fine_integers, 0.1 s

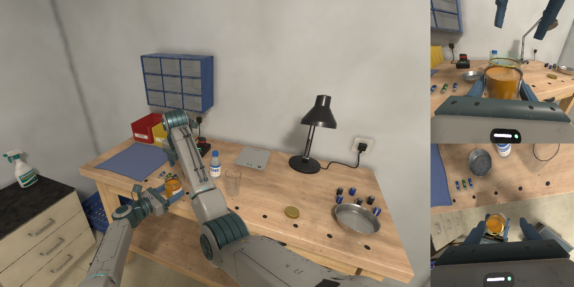R 796 -168 223, 22 -8 -97, -75 -65 -11, 78. L 812 -138 116, 41 -91 0, -91 -41 0, 66. Camera 141 -34 676, 82 -33 -47, -38 -93 0
79570,-16798,22300,-28135,13030,-3617,7750,81234,-13773,11577,15077,-9812,15112,6644

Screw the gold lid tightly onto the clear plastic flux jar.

78049,-23261,21223,-26498,14624,-3730,7750,81248,-13846,11610,15070,-9817,15123,5650
